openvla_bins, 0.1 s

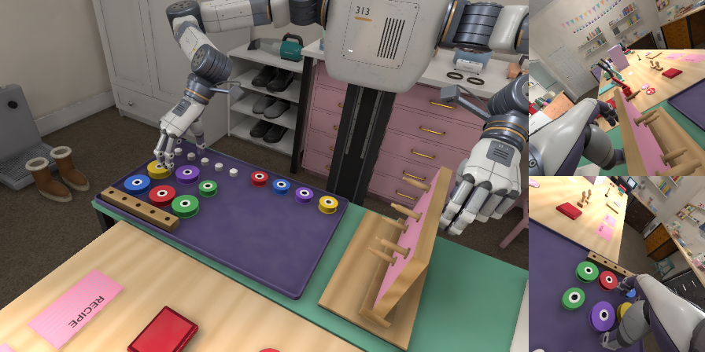R -188 -44 817, -5 80 60, -68 41 -60, 77, tips 15 1 125, 24 92 126, 6 92 125, -10 40 67, -22 39 60. L 296 67 555, -31 85 42, 43 -26 86, 47, tips 15 -16 124, 24 -78 126, 7 -77 125, -10 -40 66, -21 -39 59. Base. Camera 535, 6 -79 -60

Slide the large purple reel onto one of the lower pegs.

128 132 131 128 128 128 185 128 128 128 128 128 128 128 128 128 128 128 128 128 128 128 128 128 128 128 128 128 122 128 128 128 128 128 128 128 128 128 128 128 128 128 128 128 128 128 128
